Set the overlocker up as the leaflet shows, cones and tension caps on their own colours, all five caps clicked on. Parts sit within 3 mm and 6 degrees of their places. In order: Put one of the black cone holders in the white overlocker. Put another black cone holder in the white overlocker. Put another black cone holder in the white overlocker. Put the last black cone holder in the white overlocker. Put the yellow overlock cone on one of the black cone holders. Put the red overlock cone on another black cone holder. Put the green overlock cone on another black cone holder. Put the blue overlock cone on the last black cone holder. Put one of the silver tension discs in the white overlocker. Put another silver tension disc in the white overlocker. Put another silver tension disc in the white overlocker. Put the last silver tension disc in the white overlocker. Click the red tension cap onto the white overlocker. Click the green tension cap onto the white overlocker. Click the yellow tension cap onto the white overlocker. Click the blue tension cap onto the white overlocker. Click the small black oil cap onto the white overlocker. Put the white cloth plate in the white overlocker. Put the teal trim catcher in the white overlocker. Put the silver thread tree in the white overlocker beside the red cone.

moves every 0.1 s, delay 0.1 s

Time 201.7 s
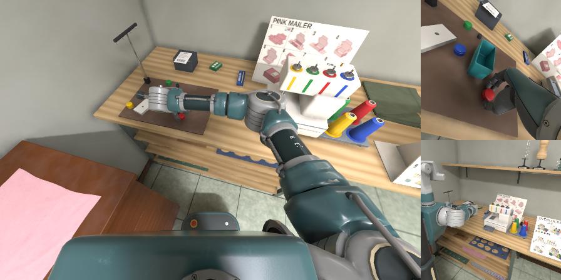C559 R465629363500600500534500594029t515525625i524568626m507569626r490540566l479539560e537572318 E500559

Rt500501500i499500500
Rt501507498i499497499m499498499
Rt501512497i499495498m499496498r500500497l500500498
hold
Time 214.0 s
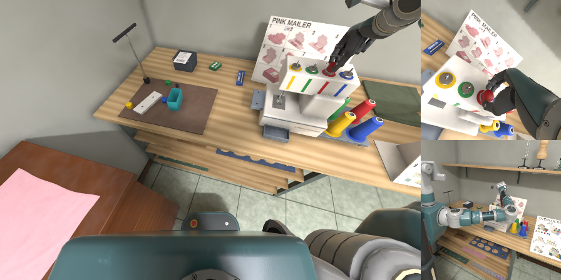C559 R602565364500600501535499594028t515523624i524565626m507567626r490540559l478541553e620547267 E500559

R497481502500499500500t500495500i500507500m500507500r500500501l500500501
R491477512500498500500t500490500i500512500m500512500r500500503l501499503
R485479523500498500500t500493500i500511500r500500504l501498503
R482487532l501499503
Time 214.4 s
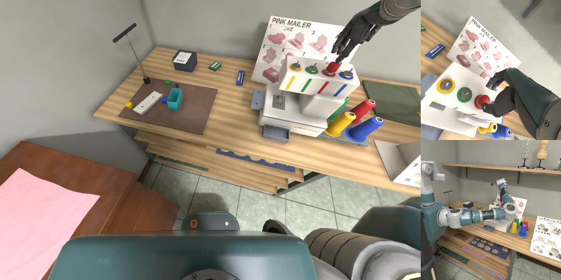C559 R600558368500600500534500594045t515516625i524575626m507576626r490540561l479540555e618545272 E500559

R482496533500501499500r500500502l500499502
R483503529r500500502l500500502
R483505524500501500500r500500502l500500502
R485504519
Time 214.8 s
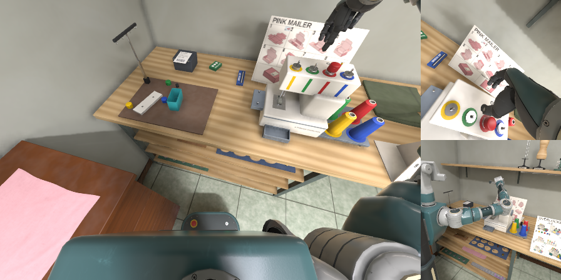C559 R594556379501600500534500594050t515514624i524579626m507579626r490540564l479539558e610542284 E500559

R487501515r500501502l500500501
R490499511e491495511
R492499508
hold
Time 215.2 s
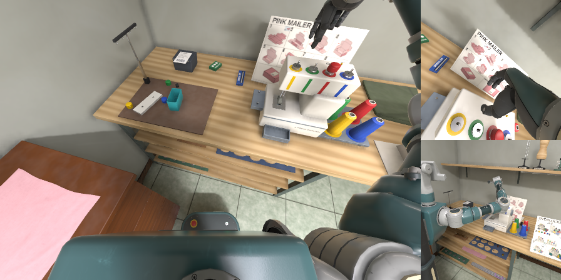C559 R588558387500600500534500594050t515514624i524579626m507579626r490540566l478539559e605542291 E500559

hold
hold
B500500501
B501499506
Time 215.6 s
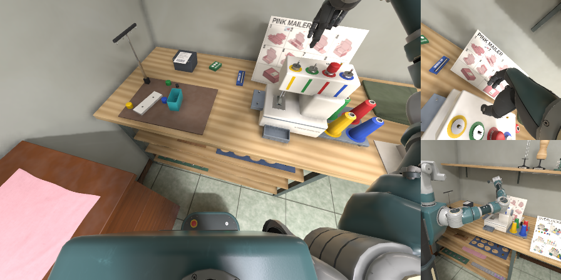C559 R588558388500600500534500594050t515514624i524579626m507579626r490540566l478539559e604541292 E500559

B502497516
B504495529
B506494542
B508492552
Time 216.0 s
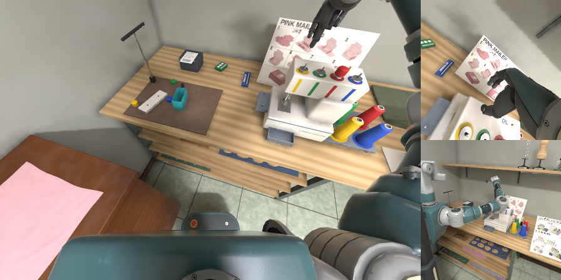C559 R588558388500600500534500594050t515514624i524579626m507579626r490540566l478539559e605541290 E500559

B509491561
B510489568
B510489574
B511488578
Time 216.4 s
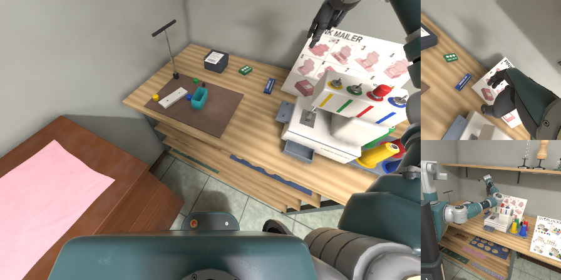C559 R588558388500600500534500594050t515514624i524579626m507579626r490540566l478539559e604541292 E500559

B512488580
B512488581
B512488580
B511488577
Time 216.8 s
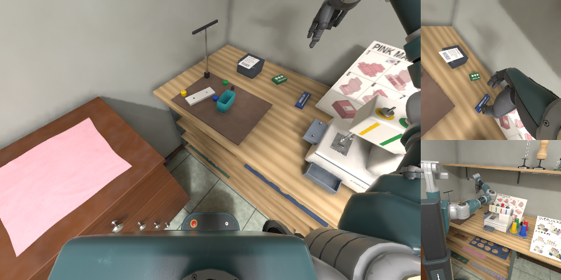C559 R588558388500600500534500594050t515514624i524579626m507579626r490540566l478539559e606541288 E500559

B510489571
B509490564
B508492556
B507493547
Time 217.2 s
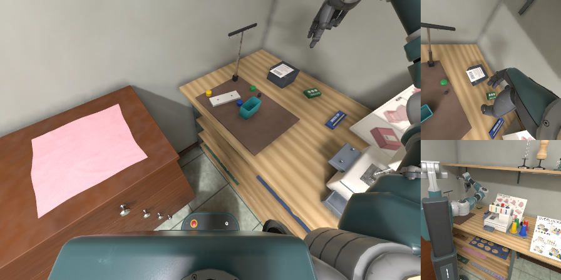C559 R588558388500600500534500594050t515514624i524579626m507579626r490540566l478539559e605541289 E500559

B505495536
B503496524
B501498512
hold
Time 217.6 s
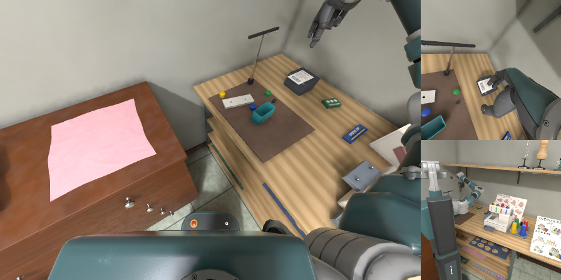C559 R588558387500600500534500594050t515514624i524579626m507579626r490540566l478539559e605541291 E500559

hold
hold
hold
R497510502
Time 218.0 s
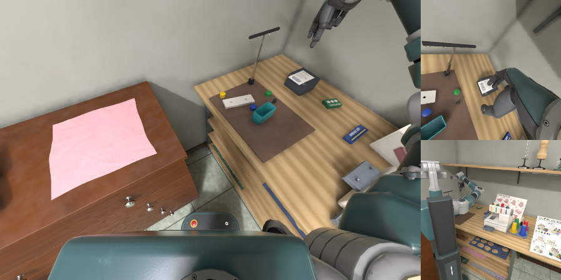C559 R588558388500600500534500594050t515514624i524579626m507579626r490540566l478539559e605541292 E500559

R495521505
R492535509
R490543513
R489550515500499500500
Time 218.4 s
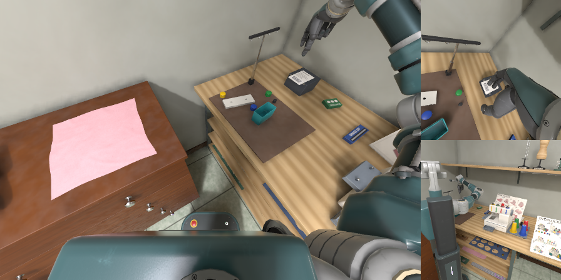C559 R586569391500600500534500594050t515514624i524579626m507579626r490540566l478539559e604545292 E500559

R489551516
R489552516e491519509
R489551516e489517510
R491549514e488518511
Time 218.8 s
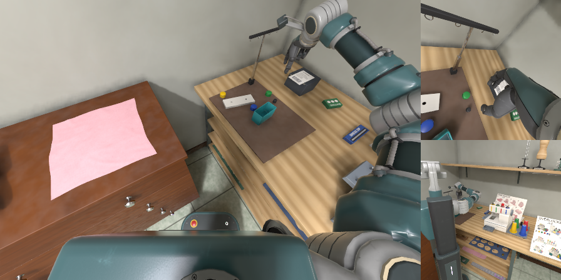C559 R582588397500600499534501594050t515514624i524579626m507579626r490540566l478539559e601553296 E500559

R492546512e488519509
R494542509e489518508
R495536507e490516506
R496530504e492514504
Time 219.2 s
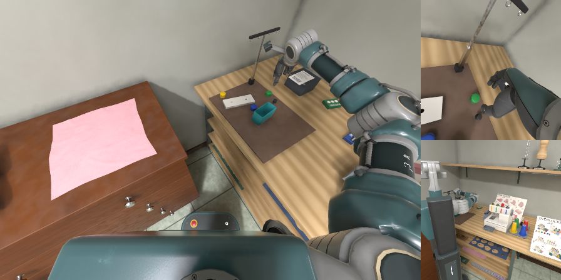C559 R579608402500600499534501594050t515514624i524579626m507579626r490540566l478539559e597560299 E500559

R497525502e493511504
R498518500
R498512499
R500505499
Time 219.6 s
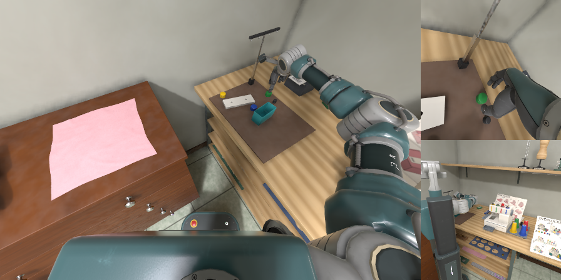C559 R578620404500600500534500594050t515514624i524579626m507579626r490540566l478539559e594565300 E500559

hold
R499499499
hold
R499500499t500503500i500497500m500496500
R500506498t500505500i500495500m500494500
R501513498t500505500i500494500m500494500
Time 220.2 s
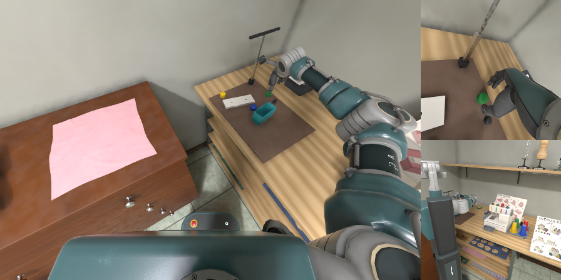C559 R578621404500600500534500594050t515514624i524579626m507579626r490540566l478539559e594566300 E500559

R501516498t500505500i500494500m500494500
R500514499t500504500i500494500m500494500
R499510499t500504500i500494500m500494500
R498507499t500504500i500494500m500494500
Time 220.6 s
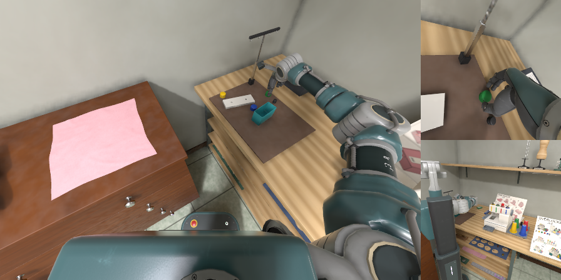C559 R579627404500600500534500594035t515520625i524571626m507570626r490540566l478539559e593568300 E500559

Rt500505500i500494500m500494500
Rt500505500i500494500m500494500
Rt499500500m500499499
Rt500506499i499497499m500497498r500500499
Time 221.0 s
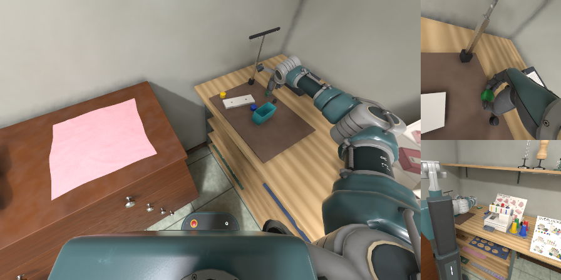C559 R579629404500600500534500594027t515523625i524565626m507565626r490540566l478539559e593569300 E500559

Rt501512497i499496498m499495497r500500497l501501498
Rt501514497
Rt501511498r500500497l501501497
Rr500500497
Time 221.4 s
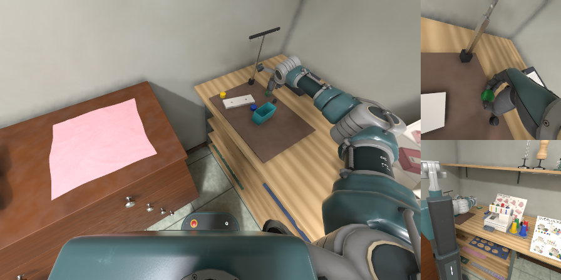C559 R579629404500600500534500594025t515524624i524563625m506564625r490541564l479540558e593569300 E500559

Rr500500497l500500498
Rr500500497l500500498
hold
Rr500501497l500501498
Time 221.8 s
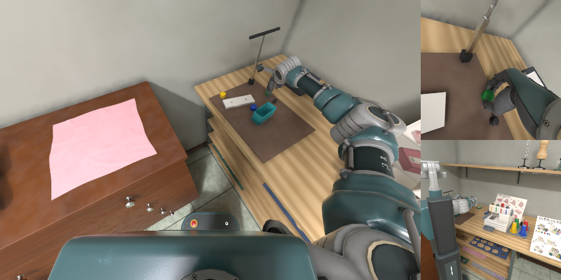C559 R579629404500600500534500594025t515524625i524563625m506564625r490540560l479540554e593569300 E500559

R500499498
hold
R500499498r499501498l500501498
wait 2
Rr500501499
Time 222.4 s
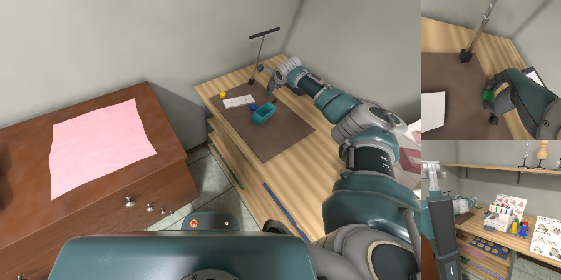C559 R579629404500600500534500594025t515524625i524563625m506564625r490542557l478541552e593569300 E500559

R499493499
R499483499
R499470499
R498458498
R497450498e503478503
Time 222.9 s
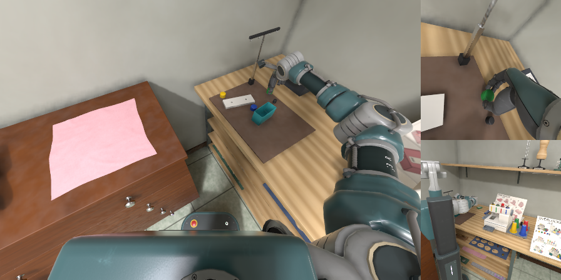C559 R579623404500600500534500594025t515524625i524563625m506564625r490543556l478542551e594567300 E500559

R497445498
R497445498
R497445498
R497446499
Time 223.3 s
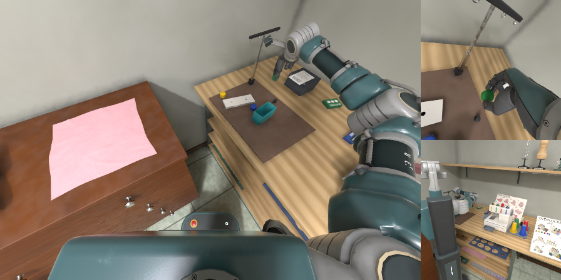C559 R579601403500600500534500594025t515524625i524563625m506564625r490543556l478542551e596558300 E500559

R497449499t500510498m501496499
R496454499e493479505
R497460498e493480506
R498466498e494482504
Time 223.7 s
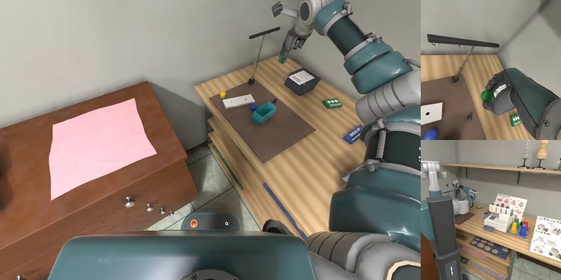C559 R577580404500600500534500594025t515524625i524563625m507564626r490543556l478542551e594549302 E500559

R498472498e494487504
R498478499
R498484499
R499490499
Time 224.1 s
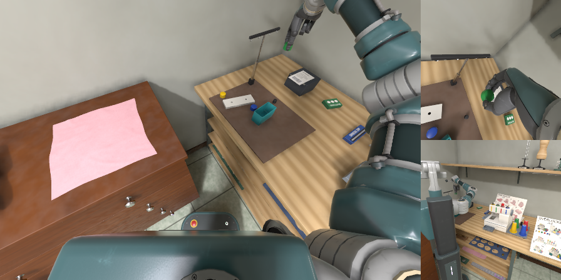C559 R577569403500600500534500594025t515524625i524563625m507564626r490543556l478542551e592543303 E500559

R499495498
hold
hold
hold
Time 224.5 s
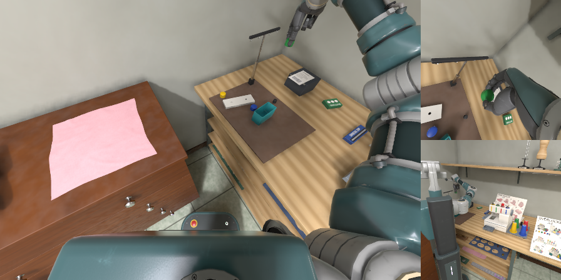C559 R577565403500600500534500594025t515524625i524563625m507564626r490543556l478542551e591542304 E500559

B499500496
B495499486
B489497471
B484495456
Rt502510498 B479494444
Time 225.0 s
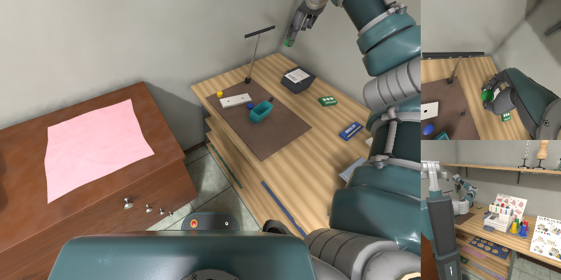C559 R577566403500600499534500594025t515524625i524563625m507564626r490543556l478542551e592542302 E500559

R500499498 B476494434
B473494428
B472494425
B472494425
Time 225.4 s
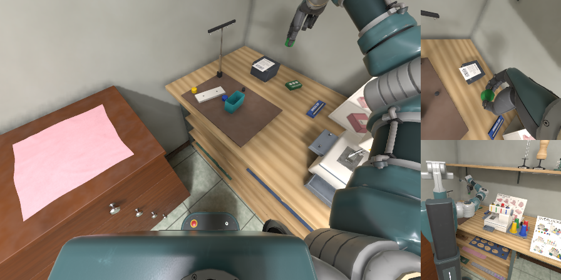C559 R577566403500600500534500594025t516524625i524564625m507564626r490543556l478542551e592542303 E500559

B474494428
B477495435
B480495445
B484496457
